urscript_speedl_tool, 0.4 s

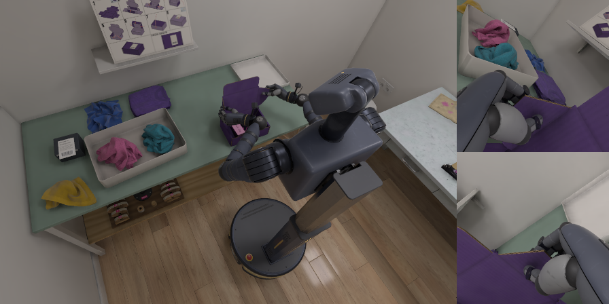R 261 1016 1035, -96 21 -15, -15 4 99, 0, tips 16 44 122, 20 56 124, 4 57 124, -12 57 121, -28 58 109. L 37 1015 908, -46 25 85, 88 2 47, 0, tips 16 -42 122, 22 -54 125, 4 -56 124, -12 -57 122, -27 -61 109. Base. Camera 2001, 5 85 53, 100 -6 0

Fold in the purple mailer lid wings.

speedl(in_tool([0.000, 0.000, 0.000, 0.00, 0.00, 0.00]), a=5) # right
rq_move(255) # right
set_thumb([0.000, 0.000, 0.000]) # right
set_index([0.000, 0.000, 0.000]) # right
set_middle([0.000, 0.000, 0.000]) # right
set_ring([0.000, 0.000, 0.000]) # right
set_little([0.000, 0.000, 0.000]) # right
speedl(in_tool([0.000, 0.000, 0.000, 0.00, 0.00, 0.00]), a=5) # left
rq_move(237) # left
set_thumb([-0.002, 0.040, 0.011]) # left
set_index([0.004, -0.029, 0.006]) # left
set_middle([0.001, -0.018, 0.003]) # left
set_ring([0.000, -0.019, 0.003]) # left
set_little([-0.001, -0.011, 0.001]) # left
set_base([0.000, 0.000, 0.000])
